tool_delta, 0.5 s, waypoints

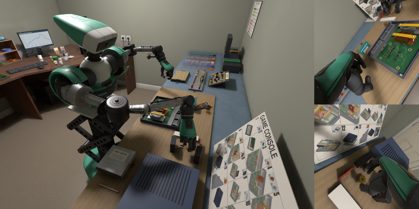R 156 600 535, 0 100 0, 0 0 -100, 36, tips 15 21 125, 23 73 125, 7 73 125, -10 40 66, -22 39 59. L 64 481 1063, 2 100 0, -71 1 70, 13, tips 17 -27 106, 17 -67 108, 6 -43 74, -10 -41 66, -21 -39 60. Base. Camera 644, -1 55 83, 100 1 0

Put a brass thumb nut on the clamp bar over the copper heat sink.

R501500520500500500501t500500500i500500500m500500500r500500500l500500500 Lt500500500i500500500m500500500r500500500l500500500
